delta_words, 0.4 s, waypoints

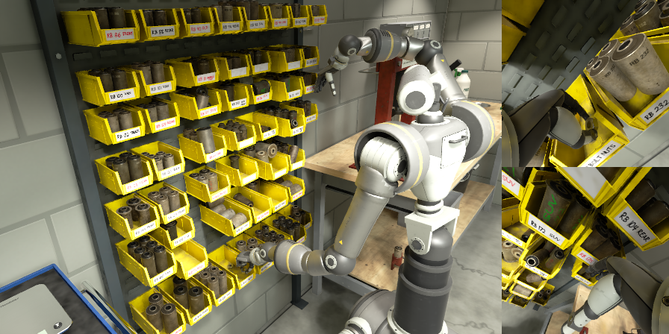R 277 286 1407, 0 100 0, -56 0 83, 81, tips 13 -10 103, 18 89 104, 3 90 105, -11 90 102, -24 88 86. L -73 947 1185, -25 96 10, 70 25 -67, 9, tips 13 -24 104, 13 -55 105, 6 -38 52, -8 -36 47, -18 -35 43. Camera 1619, -2 39 92, 100 5 0

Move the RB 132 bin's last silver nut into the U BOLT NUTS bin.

R right 0 L left 9 down 24 away 9 tipnear 4 tipright 4 close 9t501488497i501512496m500500500r500500500l500500500
